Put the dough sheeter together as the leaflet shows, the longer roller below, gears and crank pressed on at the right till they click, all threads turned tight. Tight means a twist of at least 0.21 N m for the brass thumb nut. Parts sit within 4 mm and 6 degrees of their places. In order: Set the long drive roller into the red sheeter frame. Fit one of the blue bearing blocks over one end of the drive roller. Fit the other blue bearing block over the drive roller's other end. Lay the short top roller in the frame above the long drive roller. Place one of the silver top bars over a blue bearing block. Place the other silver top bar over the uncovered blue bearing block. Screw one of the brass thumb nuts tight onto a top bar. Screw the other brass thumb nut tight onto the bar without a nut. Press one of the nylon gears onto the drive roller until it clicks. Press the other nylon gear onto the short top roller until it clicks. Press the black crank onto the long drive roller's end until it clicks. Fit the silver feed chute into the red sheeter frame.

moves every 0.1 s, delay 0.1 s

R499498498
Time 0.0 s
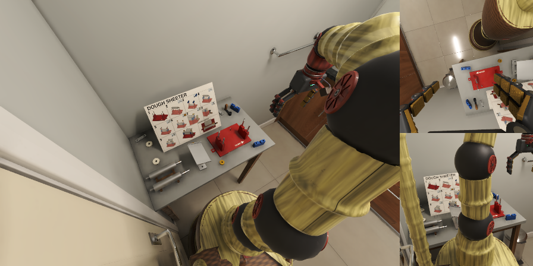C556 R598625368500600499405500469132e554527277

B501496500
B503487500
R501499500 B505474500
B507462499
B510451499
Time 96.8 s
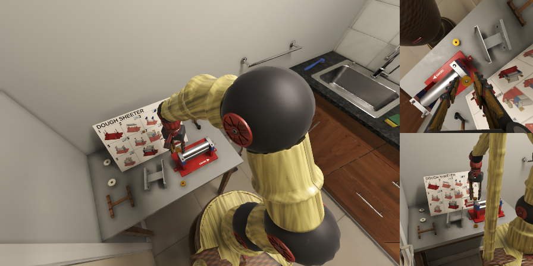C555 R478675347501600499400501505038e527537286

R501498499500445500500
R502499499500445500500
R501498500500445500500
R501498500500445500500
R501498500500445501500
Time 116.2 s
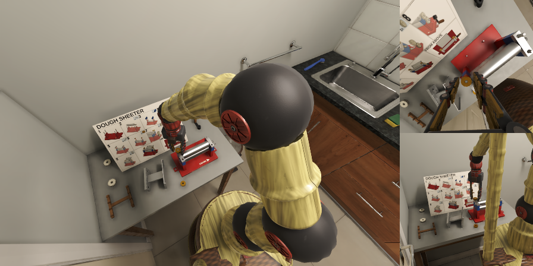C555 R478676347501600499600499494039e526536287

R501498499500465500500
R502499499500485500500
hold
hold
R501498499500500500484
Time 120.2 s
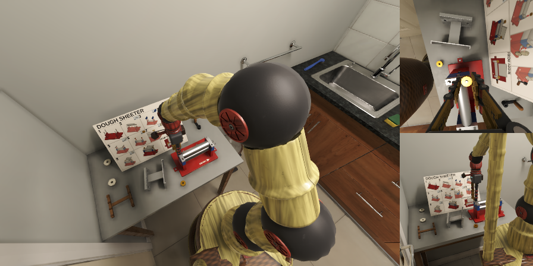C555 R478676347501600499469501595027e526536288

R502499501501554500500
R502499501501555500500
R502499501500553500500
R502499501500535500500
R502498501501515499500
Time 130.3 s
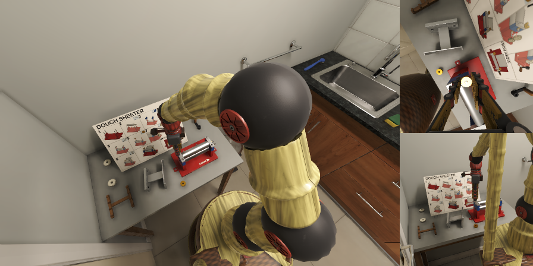C556 R477676347500600499487501599026e526536287

hold
hold
hold
R502493500
R503483500
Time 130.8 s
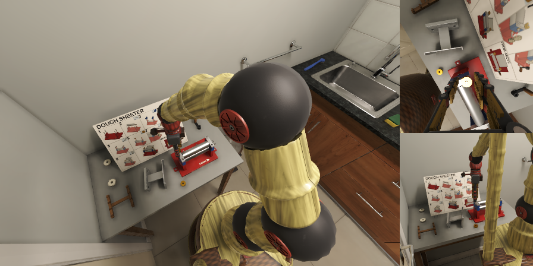C555 R477676347500600499487501599042e526536287

R505475490500492500500
R508472474500480500500
R509480460501471500500
R510493452501467500500
R510512451500465499500
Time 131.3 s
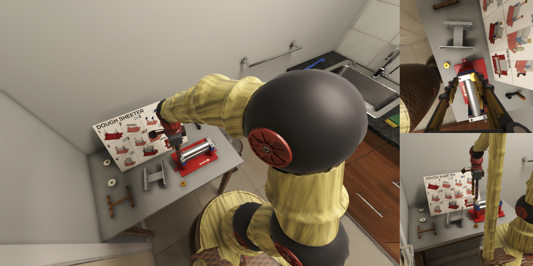C556 R479666338500600500464500593042e534532275

R508525457499465499500
R507537466499465499500
R506545474499465500500
R505549482499466500500
R503549489499467500500
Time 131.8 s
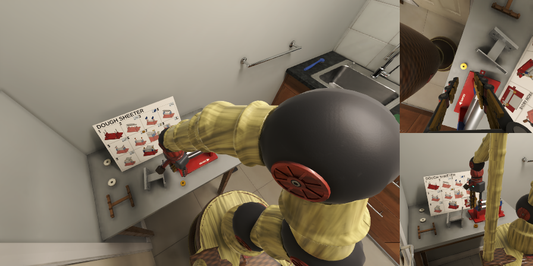C555 R483680319501600501416501555042e535533272

R502542494500474501500
R502532497500483501500
R502518499500492501500
R502506499500497501500
hold
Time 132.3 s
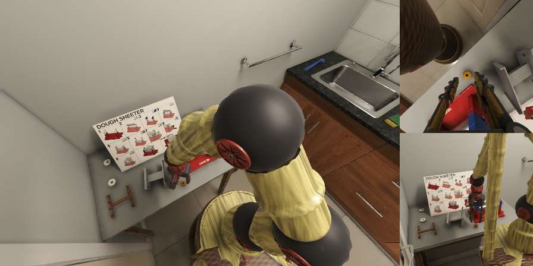C555 R484700316501600500402501519042e524540281

hold
hold
hold
hold
R501500500
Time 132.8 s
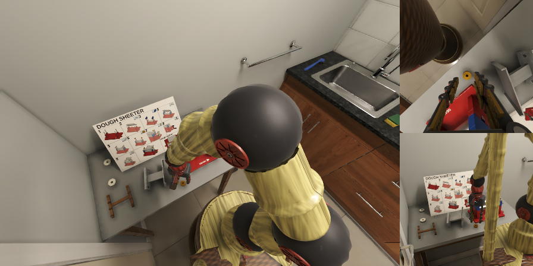C555 R484700316500600500402500518042e524540282

R500508500
R499516500
R499521500500499500500
R500521500
R501515500
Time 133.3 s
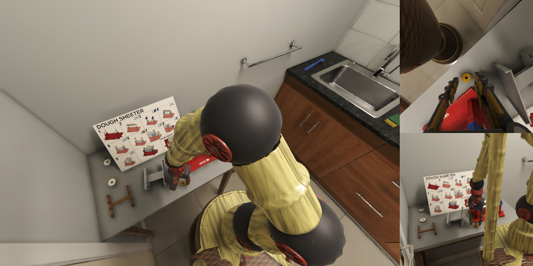C555 R483706316501600500402501518042e519543286

R502508499
hold
hold
hold
hold
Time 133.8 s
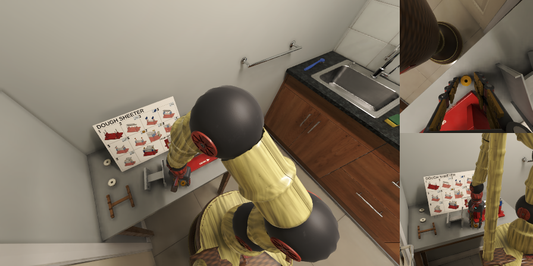C555 R483711316500600500402500517042e516546288

R501499500500500500460
R501499500500500500460
R501498499501500500460
R501498499
R502498499500500500460
hold
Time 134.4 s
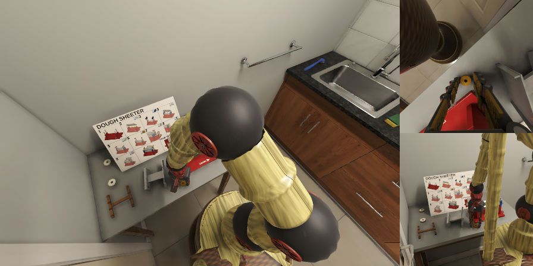C555 R483711316500600501402500517034e516546288

R501499500
hold
hold
hold
R502492500500498501500
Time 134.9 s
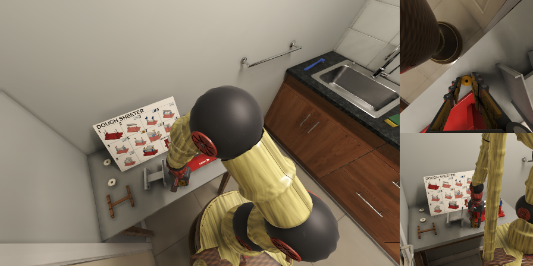C555 R483711316501600500402501517027e516546288

R504482500500495501500
R510468503500487500500
R518457508501476500500
R526452514500469499500
R532453519500466499500
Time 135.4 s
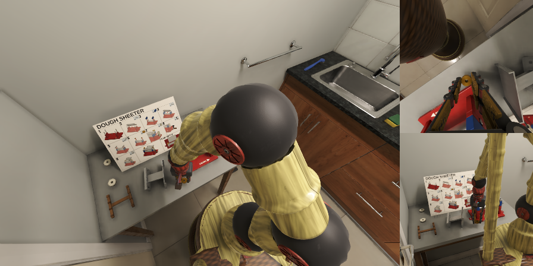C555 R487700318499600500400499499027e526539281

R534456524500465498500
R533459529501465498500
R531462535501465498500
R528464540501465498500
R526467543501465498500
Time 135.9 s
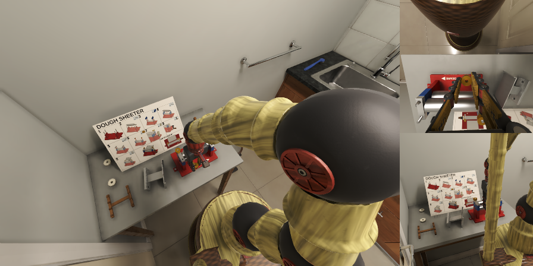C555 R502678331499600500419499442027e541532271

R523470547501465498500
R521475550501465499500
R518479553501465499500
R515489551501466499500
R512501544502470499500
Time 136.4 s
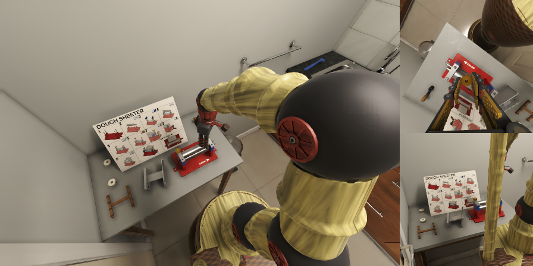C555 R512665355499600499468499405026e541531277

R508510530502478499500
R505511515502488499500
R502507504
hold
hold
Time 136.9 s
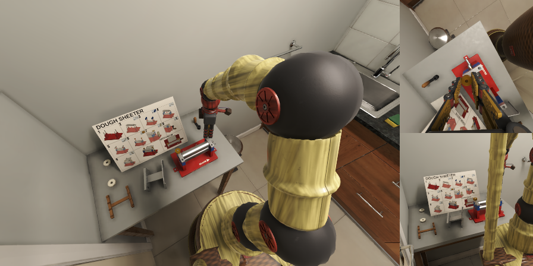C556 R516668368500600500500500400026e539534288

hold
hold
hold
R501499499
hold
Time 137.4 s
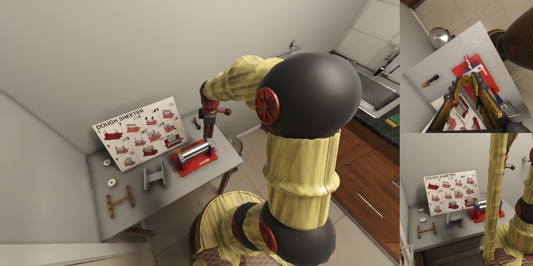C556 R515669368500600501500501400026e539534288

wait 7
R501499500
R499501501499500501500
R499503501
R500505500499500500500
R501505499
